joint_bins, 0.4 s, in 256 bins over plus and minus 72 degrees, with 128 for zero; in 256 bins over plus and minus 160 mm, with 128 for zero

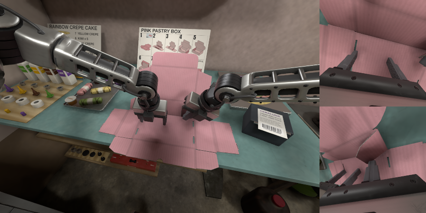R joints 106 30 -118 106 -94 40 -98, 474 -27 36, 28 40 -87, 0 -91 -42, 0. L joints 110 28 -123 111 -98 60 -95, 447 104 17, 27 1 -96, 2 -100 0, 84. Torso joints 309. Base. Camera 121 15 390, 74 14 -66, 18 -98 0

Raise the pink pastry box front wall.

139 125 129 153 124 145 152 0 128 128 128 128 128 128 128 199 128 128 128 128
